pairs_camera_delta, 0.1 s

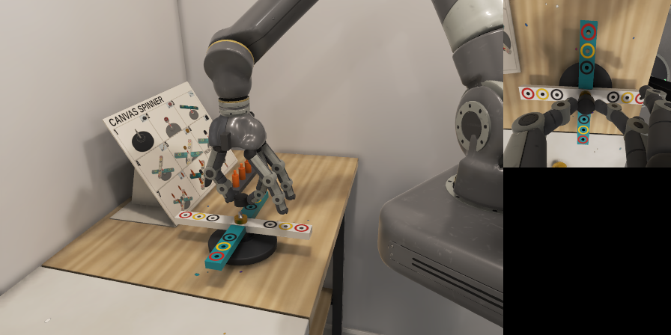R -21 55 865, 7 92 39, 95 7 -32, 25, tips 0 -27 175, 30 95 176, 0 21 177, -30 95 176. Base. Camera 508, -6 -92 -39

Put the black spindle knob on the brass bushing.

position x=-5 y=+5 z=-3 rotation rx=-0.1 ry=-2.7 rz=-0.7 grip=-15 thumb thumb_x=+0 thumb_y=+18 thumb_z=-7 index index_x=+0 index_y=+0 index_z=+0 middle middle_x=+0 middle_y=-27 middle_z=-11 ring ring_x=+0 ring_y=+0 ring_z=+0 | base forward=+0 left=+0 turn_left=+0.0
